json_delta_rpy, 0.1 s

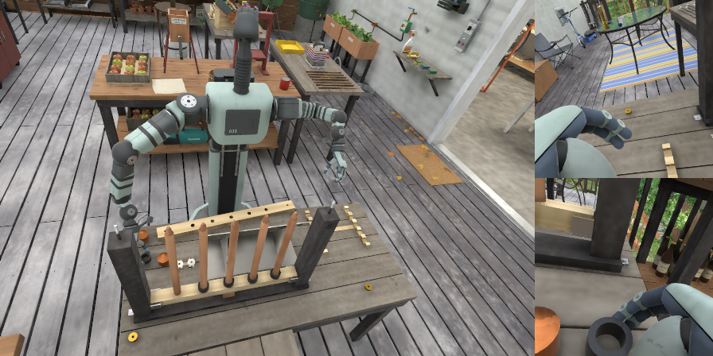R 414 -438 677, 28 48 -83, 87 -50 0, 35, tips 12 14 105, 20 62 106, 5 61 105, -8 34 50. L 302 399 960, 21 -44 -87, -90 -43 0, 53, tips 13 -6 105, 20 -72 105, 5 -72 105, -8 -33 55. Base. Camera 1131 -265 1814, -67 29 -68, 26 95 15

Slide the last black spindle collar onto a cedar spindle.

{"right": {"position": {"x": 4.5, "y": 5.2, "z": 21.8}, "rotation": {"roll": -0.1, "pitch": 0.1, "yaw": -0.8}, "grip": 0.25, "ring": {"ring_x": 0.0, "ring_y": 1.0, "ring_z": -1.6}}}
